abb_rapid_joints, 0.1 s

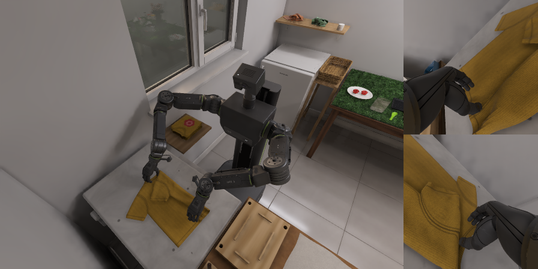R joints 112 45 -124 95 -106 49 -122, 611 -233 892, -3 0 -100, 100 1 -3, 38, tips 13 14 105, 17 65 105, 3 64 105, -11 65 102, -23 66 91. L joints 110 22 -120 89 73 -55 76, 616 72 891, -3 0 -100, -100 -1 3, 36, tips 12 -15 104, 18 -64 105, 4 -64 105, -11 -64 102, -23 -66 91. Torso joints 624. Base. Camera 876 364 1843, -52 -45 -72, -63 77 -3
T_ROB_R: MoveAbsJ [112.4,45.5,-123.9,94.7,-106.4,48.6,-122.0], vmax, fine, tool0;
T_ROB_R: g_MoveTo 37.9;
T_ROB_R: Set_thumb [12.5,13.9,104.5];
T_ROB_R: Set_index [17.3,64.6,105.1];
T_ROB_R: Set_middle [3.2,64.3,105.4];
T_ROB_R: Set_ring [-10.6,65.1,102.1];
T_ROB_R: Set_little [-23.3,66.3,91.4];
T_ROB_L: MoveAbsJ [109.6,22.3,-120.5,88.8,73.1,-54.6,76.3], vmax, fine, tool0;
T_ROB_L: g_MoveTo 36.2;
T_ROB_L: Set_thumb [12.4,-14.9,104.2];
T_ROB_L: Set_index [17.8,-63.7,105.2];
T_ROB_L: Set_middle [3.7,-63.6,105.1];
T_ROB_L: Set_ring [-10.8,-64.0,102.2];
T_ROB_L: Set_little [-23.2,-65.7,91.5];
Set_torso [624.3];
Set_base [0.0,0.0,0.0];

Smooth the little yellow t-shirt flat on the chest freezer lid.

T_ROB_R: MoveAbsJ [112.3,45.4,-123.9,94.7,-106.5,48.6,-122.0], vmax, fine, tool0;
T_ROB_R: g_MoveTo 38.8;
T_ROB_R: Set_thumb [12.7,13.7,104.5];
T_ROB_R: Set_index [17.3,65.6,105.1];
T_ROB_R: Set_middle [3.3,65.4,105.4];
T_ROB_R: Set_ring [-10.6,66.1,102.1];
T_ROB_R: Set_little [-23.2,67.4,91.4];
T_ROB_L: MoveAbsJ [109.5,21.6,-120.3,88.4,73.2,-54.8,76.6], vmax, fine, tool0;
T_ROB_L: g_MoveTo 36.3;
T_ROB_L: Set_thumb [12.6,-14.7,104.2];
T_ROB_L: Set_index [17.7,-63.8,105.2];
T_ROB_L: Set_middle [3.8,-63.7,105.1];
T_ROB_L: Set_ring [-10.8,-64.1,102.2];
T_ROB_L: Set_little [-23.1,-65.8,91.5];
